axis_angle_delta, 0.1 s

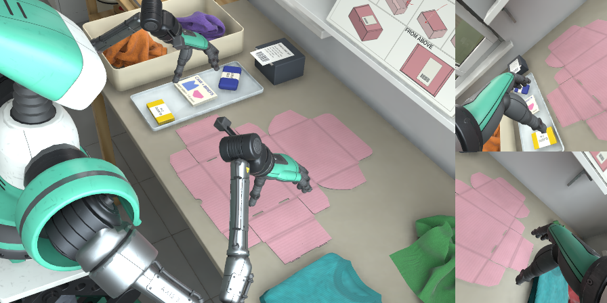R 480 -181 935, -1 0 -100, 100 0 -1, 96, tips 15 -12 123, 21 106 124, 4 106 125, -13 107 122, -28 104 102. L 515 243 970, -1 0 -100, -100 0 1, 96, tips 15 12 123, 21 -106 124, 4 -106 125, -12 -107 122, -28 -104 102. Base. Camera -35 -834 1871, 37 61 -70, 86 -51 1

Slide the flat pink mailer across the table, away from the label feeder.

right position: -0.7 0.1 0.4; rotation: -0.09 -1.00 0.02 0.5
left position: -0.7 0.1 0.4; rotation: -0.10 -0.99 -0.01 0.5
base: -4.4 0.7 -0.3
